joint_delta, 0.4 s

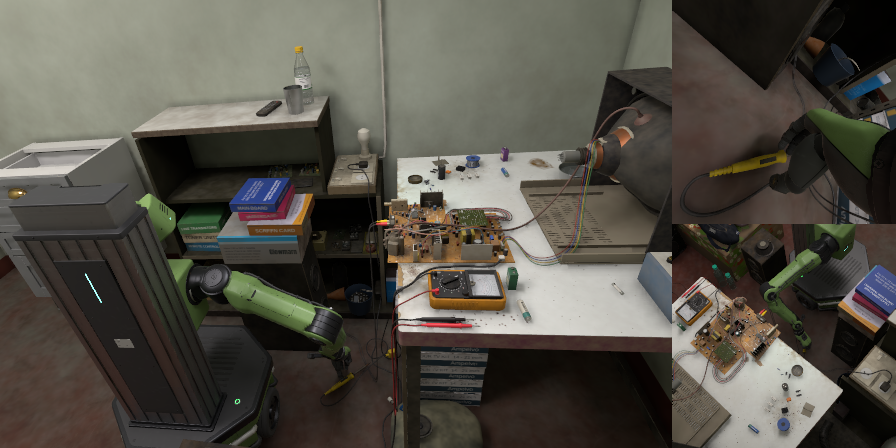R joints -63 71 102 -20 67, 183 -477 75, -22 -14 -97, 98 -3 -21, 40, tips 15 20 125, 23 74 126, 6 74 126, -10 40 66. Torso joints 71. Camera -803 -710 1380, 83 16 -53, 12 -99 -10

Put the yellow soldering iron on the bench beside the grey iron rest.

R495506457638359501t500500500i500500500m500500500r500500500
